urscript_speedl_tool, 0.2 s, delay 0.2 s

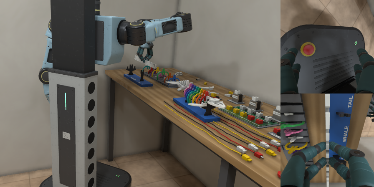R 41 274 1747, -5 99 13, -92 1 -40, 0, tips 18 -7 130, 19 9 131, -19 9 131, -19 -8 131. L -294 828 1530, 53 85 -5, 75 -50 -43, 112, tips 19 66 131, 19 -66 131, -19 -66 131, -19 66 131. Base. Camera 1173, 1 27 96, 100 -5 0

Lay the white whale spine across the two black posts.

speedl(in_tool([0.004, 0.013, 0.030, 0.00, 0.00, 0.00]), a=5) # right
rq_move(255) # right
set_thumb([0.000, 0.000, 0.000]) # right
set_index([0.000, 0.000, 0.000]) # right
set_middle([0.000, 0.000, 0.000]) # right
set_ring([0.000, 0.000, 0.000]) # right
speedl(in_tool([0.000, 0.000, 0.000, 0.00, 0.00, 0.00]), a=5) # left
rq_move(0) # left
set_thumb([0.000, 0.000, 0.000]) # left
set_index([0.000, 0.000, 0.000]) # left
set_middle([0.000, 0.000, 0.000]) # left
set_ring([0.000, 0.000, 0.000]) # left
set_base([0.000, 0.000, 0.00])
